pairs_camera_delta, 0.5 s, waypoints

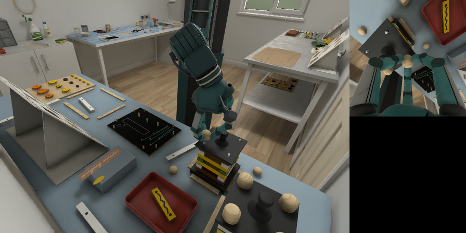R 88 46 504, -3 81 58, -96 -19 22, 21, tips 0 -19 152, 16 9 152, -16 9 152. Base. Camera 501, 3 -81 -58

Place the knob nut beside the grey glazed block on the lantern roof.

position x=-1 y=+17 z=+13 rotation rx=-0.2 ry=+5.5 rz=+4.0 grip=-15 thumb thumb_x=+0 thumb_y=+8 thumb_z=-3 index index_x=-10 index_y=-6 index_z=-5 middle middle_x=+10 middle_y=-6 middle_z=-5 | base forward=+0 left=+0 turn_left=+0.0
